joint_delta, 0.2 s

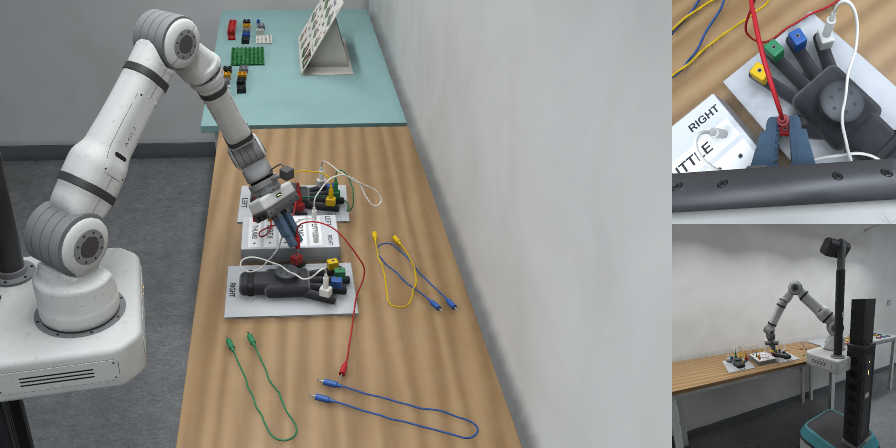R joints -43 40 112 -56 44 136, 506 242 86, 39 -42 -82, -72 -69 1, 10. Torso joints 503. Base. Camera 247 -1302 1051, 19 84 -51, 98 -22 1

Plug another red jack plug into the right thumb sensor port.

R496503500500500505490
